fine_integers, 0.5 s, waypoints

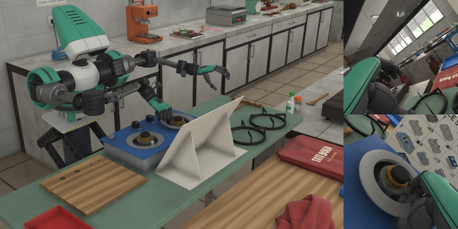R 444 202 76, 15 2 -99, 98 9 15, 0, tips 16 34 106, 20 47 106, 7 45 63, -10 43 56, -22 41 51. L 545 515 226, 63 31 -71, -63 -33 -71, 73, tips 15 -3 125, 21 -91 126, 4 -91 125, -12 -91 122, -27 -91 108. Base. Camera 1598 -1089 872, -60 69 -40, 76 65 0
44364,20166,7609,20416,22479,1772,0,1631,3437,10609,1997,4720,10568,678,4480,6255,-981,4293,5552,-2175,4139,5101,54472,51455,22569,-20676,12644,-5379,7330,1493,-289,12451,2129,-9128,12590,431,-9110,12549,-1241,-9140,12155,-2705,-9128,10844,0,0,0

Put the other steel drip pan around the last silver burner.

44467,20088,7160,20515,22383,1760,0,2217,4723,10079,2450,3181,9120,672,4501,6327,-991,4314,5517,-2137,4140,5107,54473,51436,22575,-20674,12645,-5375,7323,1488,-312,12454,2130,-9111,12592,435,-9099,12551,-1254,-9103,12156,-2729,-9319,10746,2,0,-2
